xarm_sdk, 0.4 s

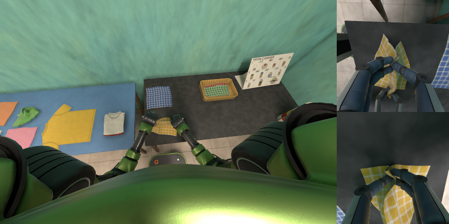R 411 -101 31, -2 0 -100, -100 7 2, 0, tips 0 -8 143, 12 4 145, -12 5 145. L 423 76 102, -2 0 -100, 100 -5 -2, 0, tips 0 7 142, 12 -7 144, -12 -5 144. Base. Camera 93 -7 962, 43 -5 -90, -11 -99 0
right.set_servo_cartesian([411.4, -100.8, 30.9, 178.9, 0.2, -94.2])
right.set_gripper_position(0)
right.move_thumb(0.0, -7.7, 142.9)
right.move_index(11.5, 4.1, 145.1)
right.move_middle(-11.5, 4.6, 145.1)
left.set_servo_cartesian([423.0, 75.8, 102.3, -179.0, 0.1, 87.0])
left.set_gripper_position(0)
left.move_thumb(0.0, 6.6, 141.9)
left.move_index(11.5, -7.1, 144.2)
left.move_middle(-11.5, -5.3, 144.2)
base.move(0.0, 0.0, 0.0)

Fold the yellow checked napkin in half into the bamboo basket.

right.set_servo_cartesian([411.8, -99.7, 72.1, 178.9, 0.0, -93.4])
right.move_thumb(0.0, -1.7, 140.5)
right.move_index(11.5, -2.9, 142.0)
right.move_middle(-11.5, -2.4, 142.1)
left.set_servo_cartesian([420.1, 80.3, 125.0, -179.5, 0.1, 87.8])
left.move_thumb(0.0, 2.1, 139.9)
left.move_index(11.5, -2.8, 142.5)
left.move_middle(-11.5, -2.1, 142.4)
base.move(-0.1, 0.0, 0.0)
